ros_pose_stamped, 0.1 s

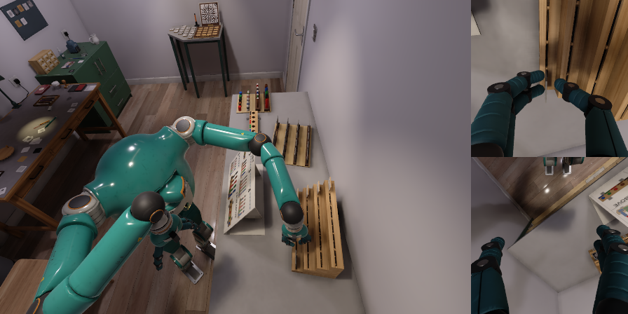R 352 -120 366, 0 0 -100, 0 100 0, 126, tips 0 -75 146, 12 74 147, -12 74 147. L 613 189 132, 15 8 -98, 88 44 17, 13, tips 0 16 145, 12 -15 146, -12 -15 146. Base. Camera 686 -172 1041, -45 48 -76, 79 61 -8
right_pose: {position: {x: 0.3521, y: -0.1197, z: 0.3663}, orientation: {x: 0.001, y: 1.000, z: 0.001, w: 0.001}}
right_gripper: {position: 0.1261}
right_thumb: {thumb_x: 0.0000, thumb_y: -0.0749, thumb_z: 0.1456}
right_index: {index_x: 0.0115, index_y: 0.0736, index_z: 0.1467}
right_middle: {middle_x: -0.0115, middle_y: 0.0736, middle_z: 0.1467}
left_pose: {position: {x: 0.6127, y: 0.1891, z: 0.1317}, orientation: {x: 0.523, y: 0.848, z: 0.075, w: 0.044}}
left_gripper: {position: 0.0132}
left_thumb: {thumb_x: 0.0000, thumb_y: 0.0155, thumb_z: 0.1450}
left_index: {index_x: 0.0115, index_y: -0.0149, index_z: 0.1462}
left_middle: {middle_x: -0.0115, middle_y: -0.0146, middle_z: 0.1463}
base: {forward: 0.0000, left: 0.0000, turn_left: 0.000}

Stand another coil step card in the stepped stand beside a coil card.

right_pose: {position: {x: 0.3518, y: -0.1193, z: 0.3667}, orientation: {x: 0.001, y: 1.000, z: 0.001, w: 0.001}}
left_pose: {position: {x: 0.5844, y: 0.2332, z: 0.1357}, orientation: {x: 0.527, y: 0.846, z: 0.071, w: 0.044}}
left_gripper: {position: 0.0130}
left_thumb: {thumb_x: 0.0000, thumb_y: 0.0153, thumb_z: 0.1450}
left_index: {index_x: 0.0115, index_y: -0.0150, index_z: 0.1461}
left_middle: {middle_x: -0.0115, middle_y: -0.0148, middle_z: 0.1463}
base: {forward: -0.0001, left: -0.0001, turn_left: 0.000}
